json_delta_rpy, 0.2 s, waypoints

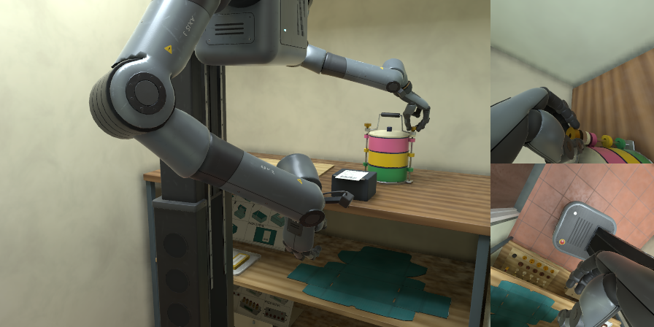R 189 -7 886, 14 92 -35, -29 -30 -91, 35, tips 17 21 124, 26 72 125, 6 73 124, -15 73 121. L 380 715 1048, -13 27 -96, -91 -41 1, 15, tips 18 -32 123, 25 -63 124, 6 -66 124, -13 -41 60. Base. Camera 356 -884 1244, -35 91 -21, 93 36 -1

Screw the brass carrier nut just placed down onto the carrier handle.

{"right": {"position": {"x": 0.5, "y": 0.5, "z": -0.1}, "rotation": {"roll": -0.1, "pitch": 0.0, "yaw": 0.0}, "thumb": {"thumb_x": 0.0, "thumb_y": -0.3, "thumb_z": 0.0}, "index": {"index_x": -0.1, "index_y": 0.2, "index_z": 0.0}, "middle": {"middle_x": 0.0, "middle_y": 0.1, "middle_z": 0.0}, "ring": {"ring_x": -0.4, "ring_y": -0.1, "ring_z": 0.0}}, "left": {"position": {"x": -0.9, "y": 3.5, "z": -0.2}, "rotation": {"roll": -0.3, "pitch": -0.4, "yaw": -5.0}, "grip": 0.01, "thumb": {"thumb_x": 1.0, "thumb_y": -19.0, "thumb_z": -7.0}, "index": {"index_x": -1.0, "index_y": 9.0, "index_z": -3.0}, "middle": {"middle_x": 0.0, "middle_y": 12.0, "middle_z": -5.0}, "ring": {"ring_x": 0.0, "ring_y": -1.0, "ring_z": -2.2}}, "base": {"forward": -0.1, "left": 0.0, "turn_left": 0.0}}
